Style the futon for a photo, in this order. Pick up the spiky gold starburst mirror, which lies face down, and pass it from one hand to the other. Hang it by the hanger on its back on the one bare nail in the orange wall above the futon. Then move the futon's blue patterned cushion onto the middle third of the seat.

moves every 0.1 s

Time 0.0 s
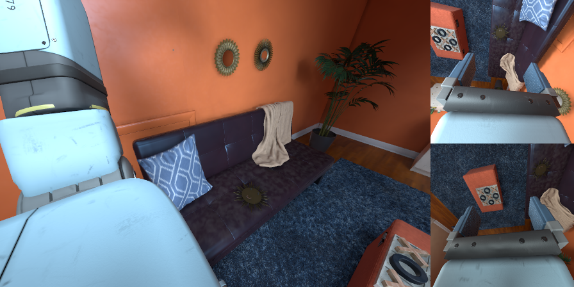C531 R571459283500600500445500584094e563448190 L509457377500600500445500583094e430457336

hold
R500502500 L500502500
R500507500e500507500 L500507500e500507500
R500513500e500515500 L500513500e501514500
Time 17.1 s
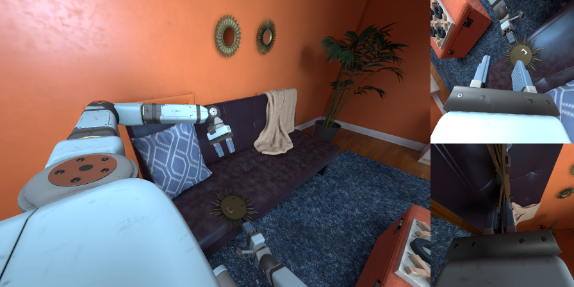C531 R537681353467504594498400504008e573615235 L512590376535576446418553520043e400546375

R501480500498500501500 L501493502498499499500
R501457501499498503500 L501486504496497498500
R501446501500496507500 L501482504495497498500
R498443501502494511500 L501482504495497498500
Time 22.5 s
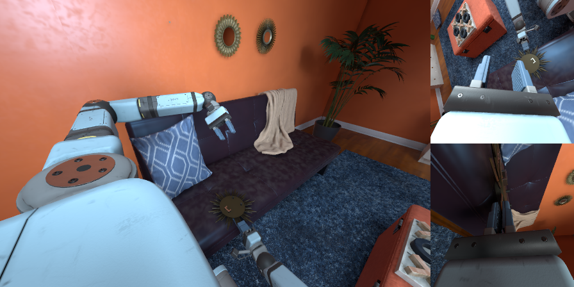C531 R530677352459504591498400504006e575614234 L513571381548561437421562501043e397545373

R500474501501499501500e519489498 L497491502499499499500
R500461501503498505500e523484500 L497490502498499499500
R499451501504496509500e525481501 L496490502498499499500
R497448500505493512500 L496491502498499500500
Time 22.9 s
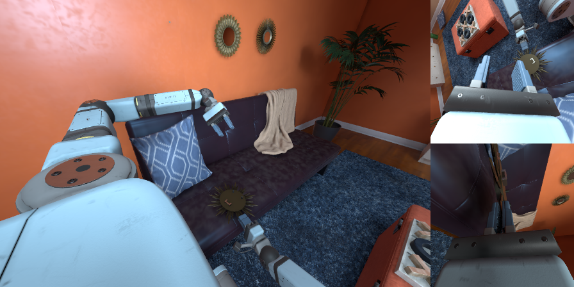C531 R530661352456500590505400502006e586607233 L511567382550559437422563498043e396545373

R496447500506491514500 L497492502498499500500
R497448499506491514500 L497492502498499499500
R499448497505492514500 L497491502498499499500
R500449497505491515500 L497490502498499499500
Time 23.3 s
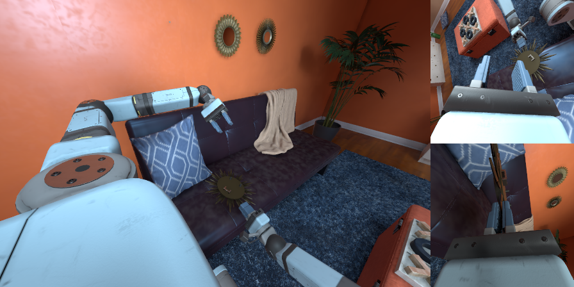C531 R529641351447486584523403498006e594596236 L510563383551557436423563495043e395545372

R500449497505490515500 L497491502
R501450496505490514500 L497491502498499499500
R504451496504490514500 L497491502
R505454496504490514500 L497491502498499499500
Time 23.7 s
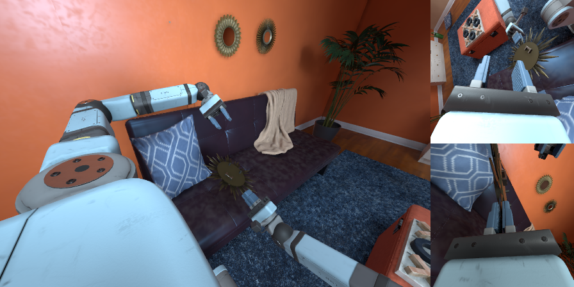C531 R529616349439467573546411498006e600585238 L508559384553555435424564492043e394544371

R507456496504490514500 L497491502
R508459495504489513500 L496491502498499499500
R509461495504488512500e504478506 L496491503
R511462496504488512500 L497491503498499499500
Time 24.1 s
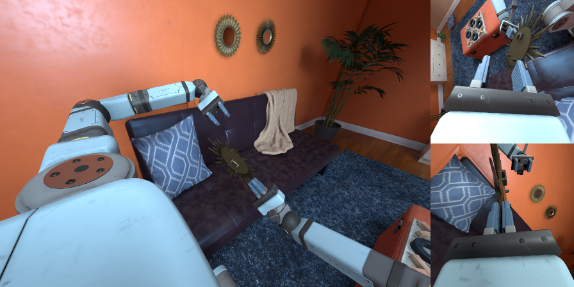C531 R533598347436452559562422503006e603576239 L507555385554552434425565489043e393544371

R512463496504488512500 L497491502
R514464495503488512500 L497491502498499500500
R514466495503488511500 L497491502
R509479497502493507500 L498495501499500499500
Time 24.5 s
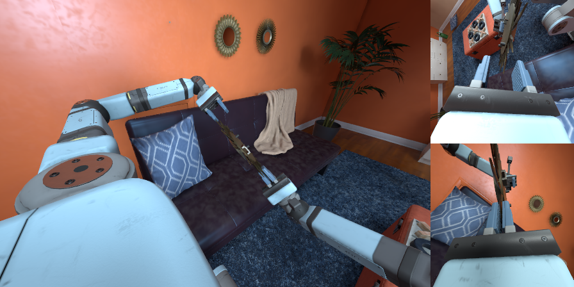C531 R538584345435440546572432512006e604570240 L506551386555550433425565487043e393544370

R502493499501498503500
R500499500 L500500500500500500500
hold
R500499500501500501500 L501501499
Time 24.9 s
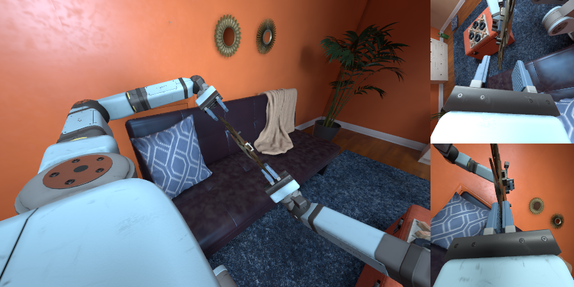C531 R540581345435437543574434514006e604569240 L505550387556549433426565486043e393544370

L505505495
L509509490
L511510488
L511510489500500499500
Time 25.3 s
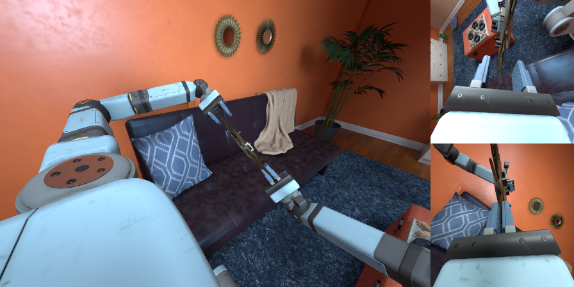C531 R540581345436437543574434514006e604569240 L509554382556549433426565486043e394544371

R500499500501500501500 L511511489
L510510490
L505506493
hold
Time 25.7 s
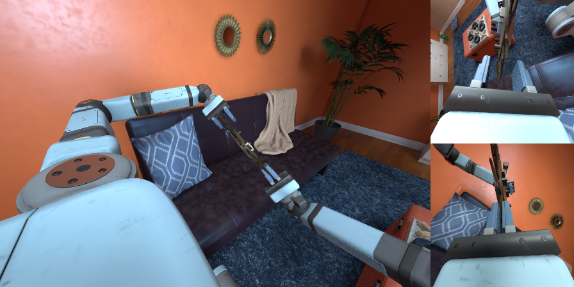C531 R540581345436436543574434514006e604570240 L512558379556549433426566486043e394544371

hold
L500499500500500500460
L501499500500500500460
L500500500500500500460
L500500500500500500478
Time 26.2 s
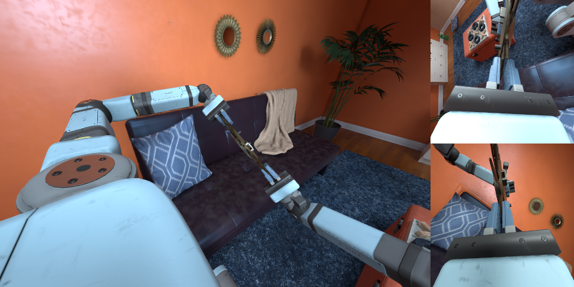C531 R540581345436436543574434514006e604570240 L512558379556549433426566486005e395544371

hold
hold
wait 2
R500500500500500501539
hold
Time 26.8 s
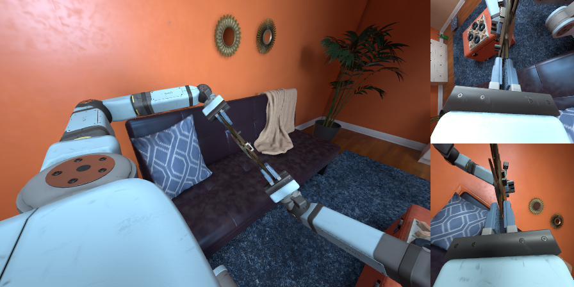C531 R540581345436436543574435514021e604570240 L512558379556549433426566487005e395544371

hold
R500500499500500500500
hold
R500500500
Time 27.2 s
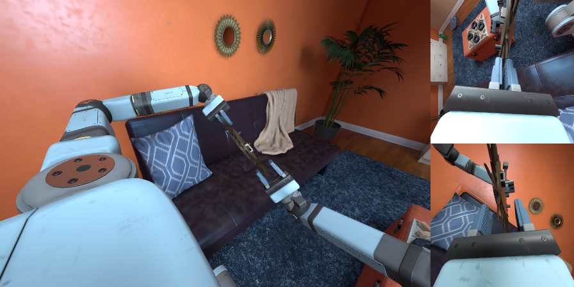C531 R540581345436436543574435514045e604570240 L513558379556550434426566487005e395544372

R506506496
R517517489
R524523480 L500492504496497497500
R523522473 L499479512492492493500
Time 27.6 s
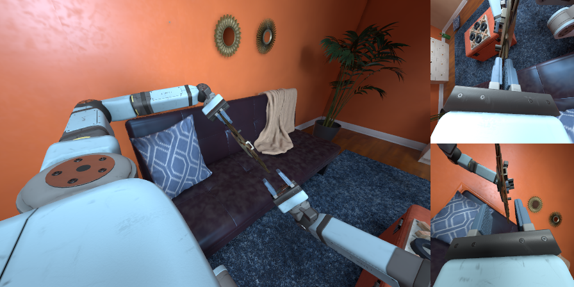C531 R546587340436436543575435514045e607572236 L512557379557548434427566484006e394544371

R520517466 L498470518489489491500
R517513459e524499471 L497467521488488491500
R516511455e525496468 L496467523488488491500
R514509453e524497466 L495468524488488490500
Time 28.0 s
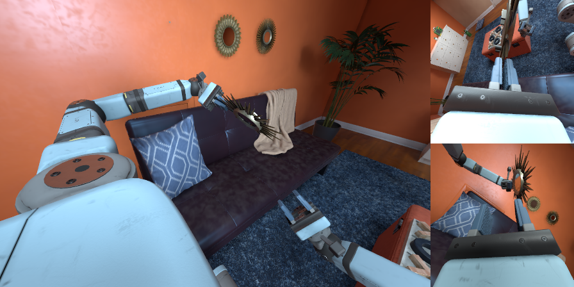C531 R555594320436436543575435514045e618573223 L511541390576526440442570458006e391544369

R511506464 L494468525488487490500
R505502483 L493467527488487490500
L491467529489488490500
L490468530489488490500e494504497
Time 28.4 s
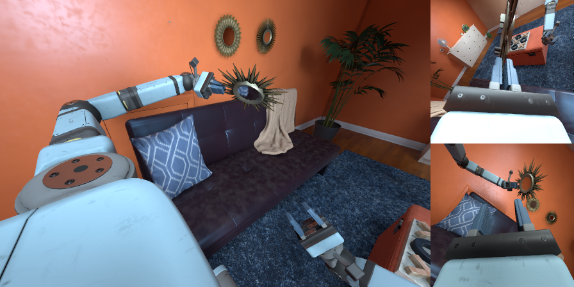C531 R556595313436436543575435514045e622572215 L508527402588506453462568437005e388543366

L488468531488488490500
L487469533488488490500
L486470533489488490500
L484470534489487490500
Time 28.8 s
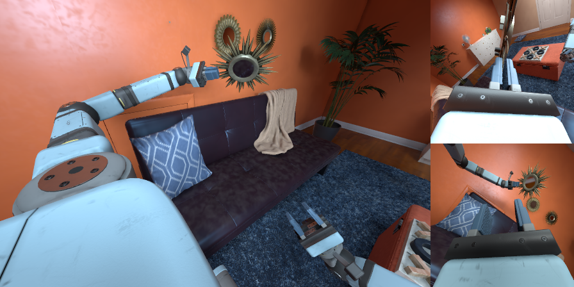C531 R556595313436436543575435514045e622572216 L502514417595487471484559421005e386544365

L481471535489487490500
L480472536489488490500
L479472537489488490500
L477473538489488490500
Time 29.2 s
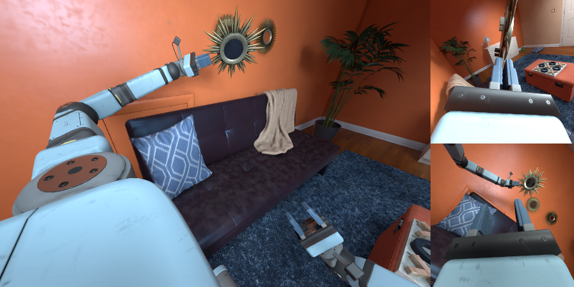C531 R556595313436436543575435514045e622572216 L493502434595471493508545411005e386545365

L475475538489488490500
L474476538489487490500
L473477538489487490500
L471478539490488490500
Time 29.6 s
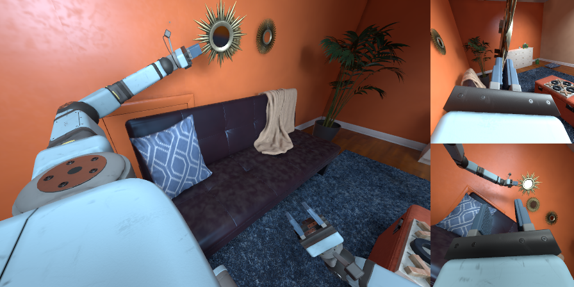C531 R556595313436436543574435514045e622572216 L481492451589459518530527409005e386544365

L469480539490488490500
L468481538489488490500
L467482537489488490500
L466484538490487491500
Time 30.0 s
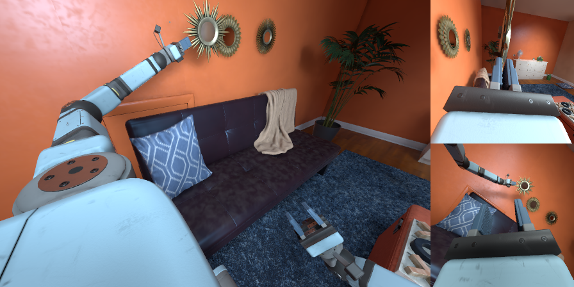C531 R556595313436436543575435514045e622572216 L467484469578453541550506413006e388544367

L464486537490487491500
L463487536490488490500
L462488535490488490500
L461490535490488490500
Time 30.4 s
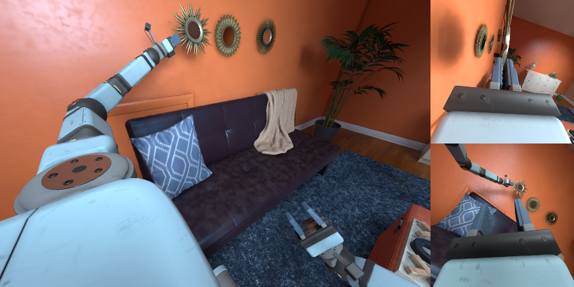C531 R556595313436436543575435514045e622572216 L450479485561452563565484425006e391543369

L461492533490488491500
L462493532490488491500
L469494525493490492500
L485496512497495496500
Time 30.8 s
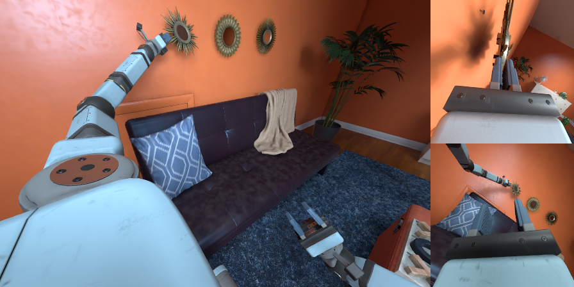C531 R556595313436436543574435514045e622572216 L436478497546456577572468439006e397542373

hold
hold
hold
L501497500502500499500
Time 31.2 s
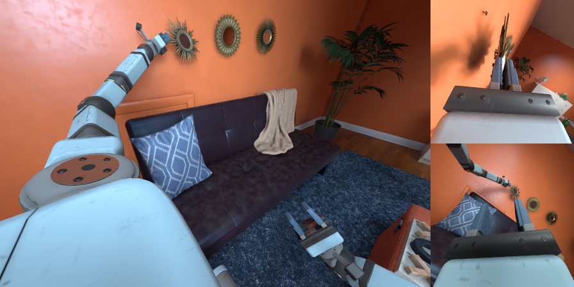C531 R556595313436436543574435514045e622572216 L435478497545456578573467440006e397542373

hold
L504498497501501500500
L507500494500502502500
L511502490500503504500e492500495
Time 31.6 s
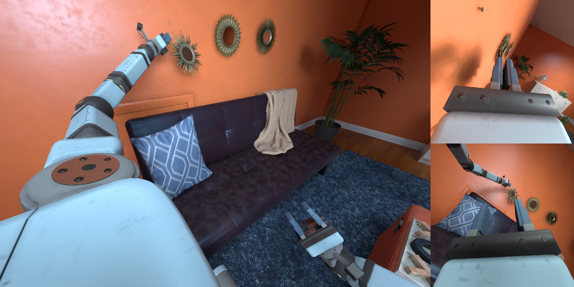C531 R556595313436436543574435514045e622572216 L437478495547458577572469439005e396542372

L515504485499504506500e489500493
L522506479498505508500e485497488
L529507474498507510500e483492485
L532510471497508512500e483490485
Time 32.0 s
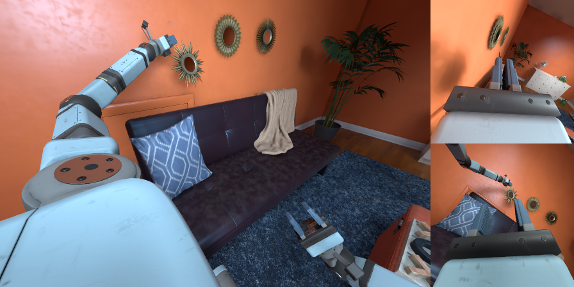C531 R556595313436436543574435514045e622572216 L448482485560468574571477433005e389540367

L531510471497508513500e485489485
L531510471497507513500e488487488
L531511471497507512500e490486489
L531511470497508512500e491486489
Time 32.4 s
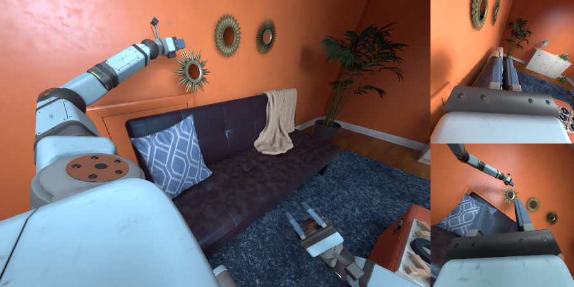C531 R556595313436436543574435514045e622572216 L461488472572486568567487427006e383533361

L530511470497508512500e493485490
L530511470497508512500e496484493
L530511470497508513500e497485493
L530512471497508513500e499485495
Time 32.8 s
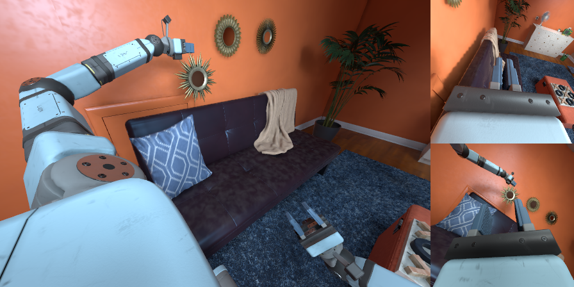C531 R556595313436436543575435514045e622572216 L474493459581505559559496419006e380526357

L530513471497507512500e501486497
L530516471496507512500
L529518471496508512500
L528521472497508512500
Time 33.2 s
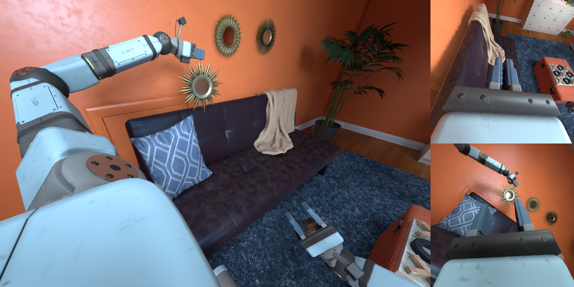C531 R556595313436436543575435514045e622572216 L488501446584524549550501413006e381520355

L527524474497508513500
L527526475496508513500
L526528475496507512500
L525531477497507511500
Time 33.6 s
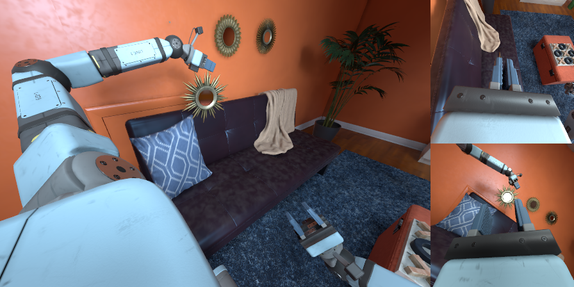C531 R556595313436436543575435514045e622572216 L499514435582542538539505408006e384515357

L523532479497507511500
L522535480497507511500
L521535481497506511500
L519537484497505510500
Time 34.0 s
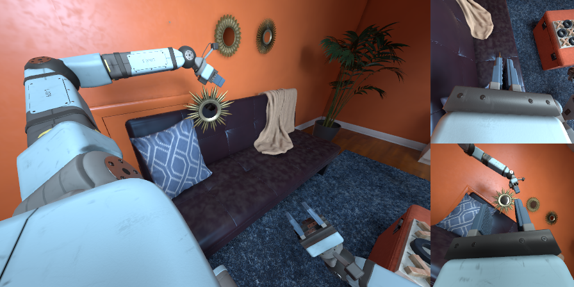C531 R556595313436436543575435514045e622572216 L509529426577557528529507405006e388514360

L517538485497505510500
L516539486497506509500
L516540487498505509500
L515541489498505509500
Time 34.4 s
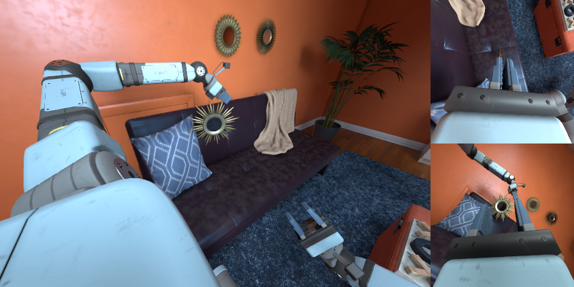C531 R556595313436436543574435514045e622572216 L515545421572567521522507403006e394516365

L515540488497505509500
L514540488497505509500
L514540488498505508500e518507514
L514540489498505508500e521501513
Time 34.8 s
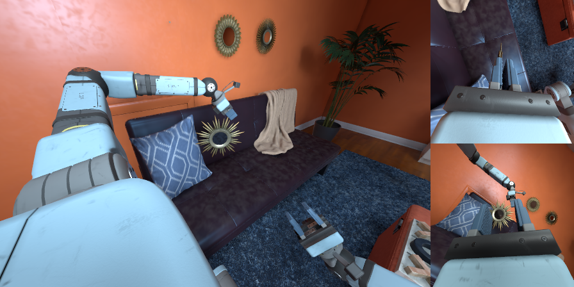C531 R556595313436436543574435514045e622572216 L523566415563577512512505401006e400521372

L514540489498504509500
L514540489498504508500
L513539490498504507500
L510536492498503506500
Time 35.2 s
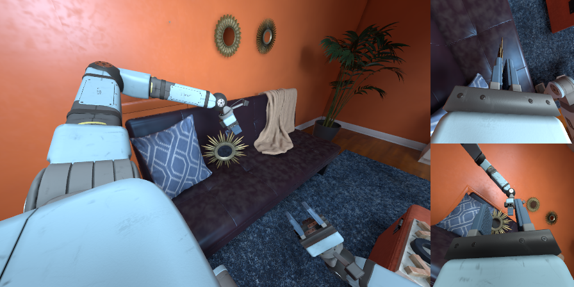C531 R556595313436436543575435514045e622572216 L529584411554584506506503400006e412517377

L508533494498503505500
L505529495499502504500
L503526496500501503500
L502524498500501502500
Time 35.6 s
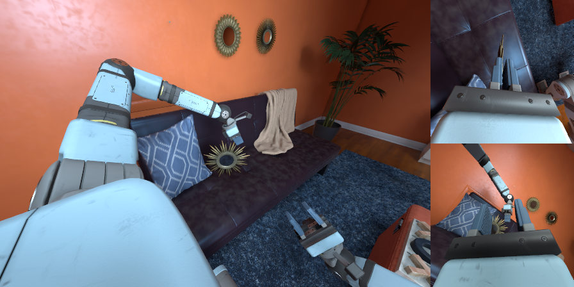C531 R556595313436436543575435514045e622572216 L531597409550587503503502400006e421515380

L501525499
L500526500
L500525500
L500525500
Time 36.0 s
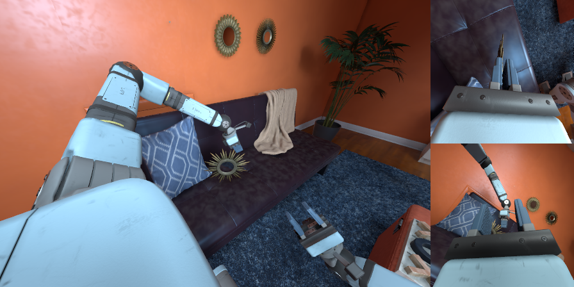C531 R556595313436436543574435514045e622572216 L532609409550587503502502400006e426517382

L500524500
L500515500
hold
L499498500
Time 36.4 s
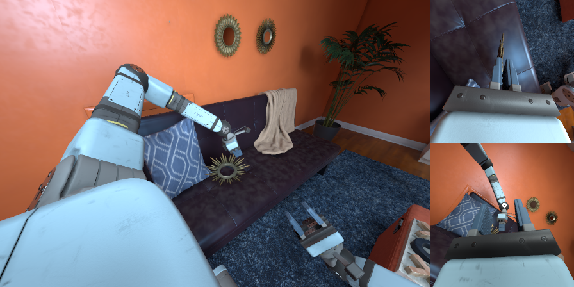C531 R556595313436436543574435514045e622572216 L532615409550587503503502400006e429519384

L499499500500500501500
L499500499499500502500
L495501491499498502500
L489504481499495503500
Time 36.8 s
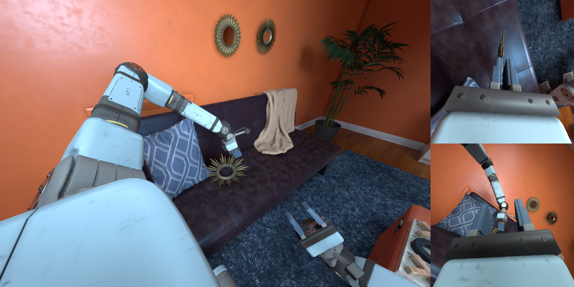C531 R556595313436436543574435514045e622572216 L530616406548588503505501400006e429518383

L485505475499494503500
L485505475499494503500
L486506477499495503500
L488507479499495503500
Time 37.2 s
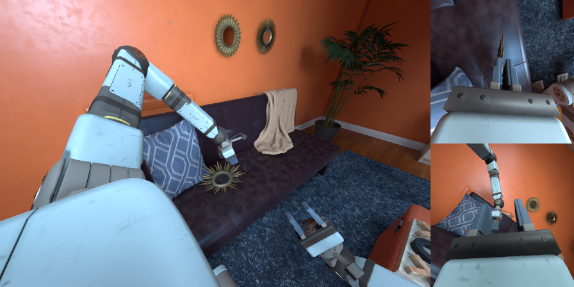C531 R556595313436436543574435514045e622572216 L524619396545589506514500401006e433507381

L491507485
L495506491499498502500
L498507496
L499508499
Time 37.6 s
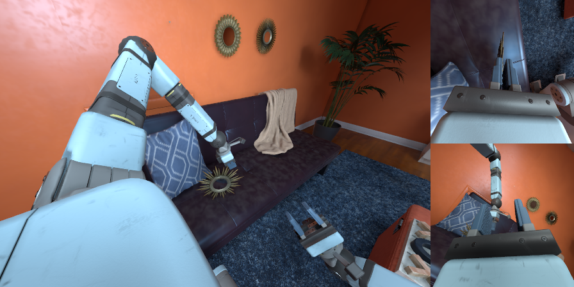C531 R556595313436436543575435514045e622572216 L522621393543590507516499401006e441501380

L500505500
L499505500
hold
hold
L497506501498500508508
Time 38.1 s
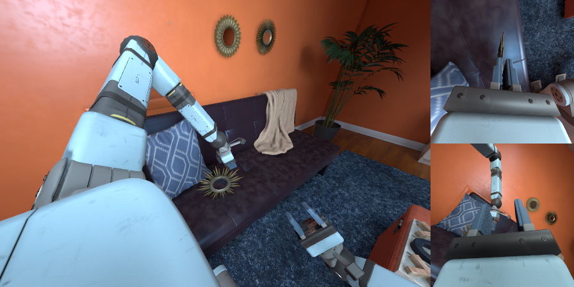C531 R556595313436436543574435514045e622572216 L522622393543590507516500401006e442501380

L496507501497500515500
L495507499497500517500
L495506499497501517500
L495504499497501517500
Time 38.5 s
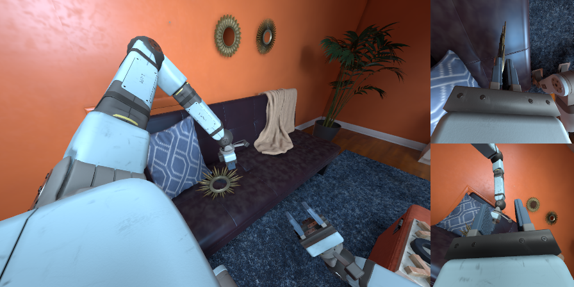C531 R556595313436436543575435514045e622572216 L520623392521598503516499401006e447501380

L495503499497500518500
L496502499497500518500
L496501499497500517500
L495501499497500517500
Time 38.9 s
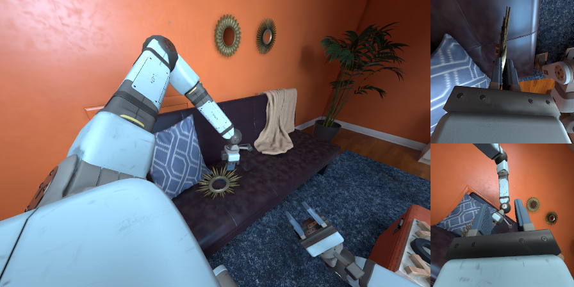C531 R556595313436436543575435514045e622572216 L518625392494600498516499401006e459501380

L495501499497500517500e521506502
L495500499497500517500e516510504
L495500499497500517500e520509502
L496500499497500517500e521511502
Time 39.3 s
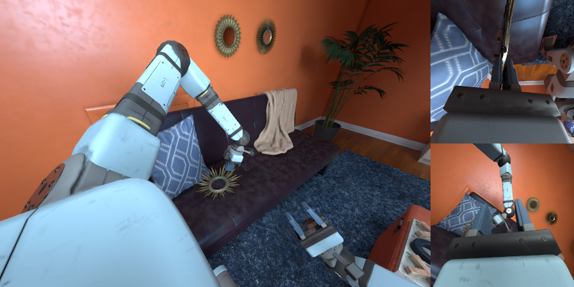C531 R556595313436436543574435514045e622572216 L516625391469595494517499401006e468504381

L495500499497501517500e517514503
L494500499497501517500e515516504
L494500499497500518500e517516503
L495500499497500518500e520514501
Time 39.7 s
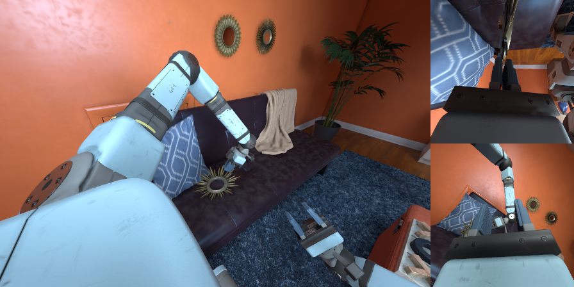C531 R556595313436436543574435514045e622572216 L513625391446583490516499401006e475511382

L496499499497500516500e518514501
L498499499498500510500
hold
L499500500
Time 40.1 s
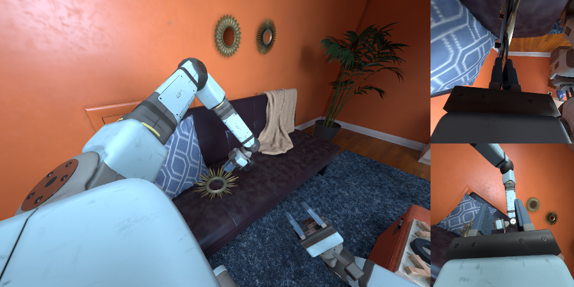C531 R556595313436436543574435514045e622572216 L512625391433574488516499401006e480515382

hold
L500500500500500500509
L499503500
L498506500
L497509499
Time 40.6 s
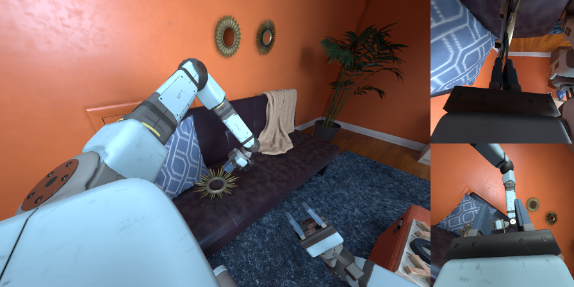C531 R556595313436436543574435514045e622573216 L512625391433574488516499401006e480515383

L496512499
L495514500
L497510500
L498506499
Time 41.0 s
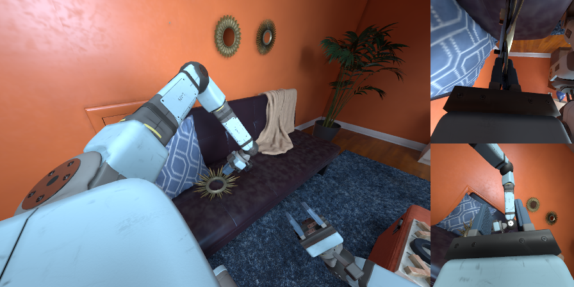C531 R556595313436436543574435514045e622573216 L511630391433574488516499401006e481517383

hold
hold
L500500500500500500490
hold
hold
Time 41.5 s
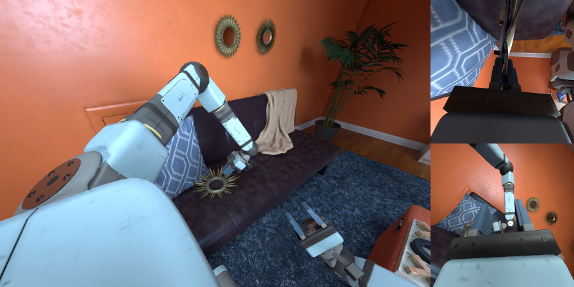C531 R556595313436436543574435514045e622572216 L511630390433574488516499401006e481517383

L500499500
L500491500
L500481500500500499500
L500476502502499497500
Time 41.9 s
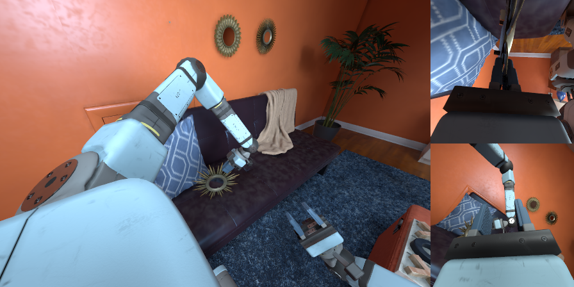C531 R556595313436436543575435514045e622572216 L511625390435575489516499401006e479514383

L499476505504498494500
L498477508506497490500
L498477510507497488500
L498478510508497487500
